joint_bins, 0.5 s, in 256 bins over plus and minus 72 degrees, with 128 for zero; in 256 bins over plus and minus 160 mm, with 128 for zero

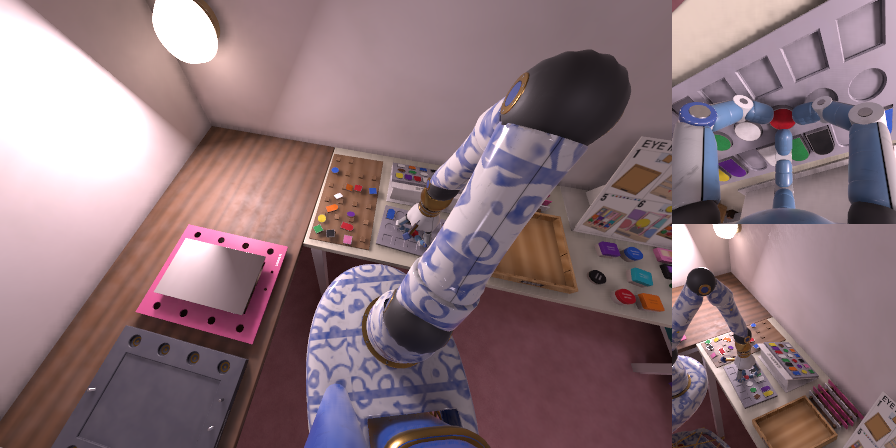R joints 36 27 11 136 -16 18 -23, 343 -138 11, 0 0 -100, 98 22 0, 21, tips 0 -20 132, 16 9 132, -16 9 132. Torso joints 474. Base. Camera 6 145 720, 49 -4 -87, -9 -100 0

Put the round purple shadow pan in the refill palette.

128 122 131 126 133 138 130 65 128 123 128 133 131 128 123 131 128 128 128 128 128
